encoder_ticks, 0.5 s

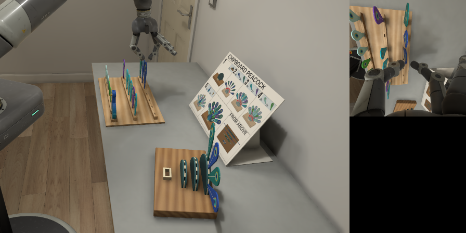R joints -66 52 11 57 -38 80 27, 322 691 189, 11 6 -99, 88 47 12, 14, tips 0 -20 175, 30 124 157, 0 17 178, -30 122 159. Torso joints 752. Base. Camera 672 -567 694, -12 84 -53, 97 21 11
1302,2639,2178,2691,1617,2959,2352,14,0,-20,175,30,124,157,0,17,178,-30,122,159,752,0,0,2048

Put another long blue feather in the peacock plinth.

1302,2653,2177,2701,1621,2935,2365,15,0,-20,175,30,124,157,0,18,178,-30,125,157,752,0,0,2048
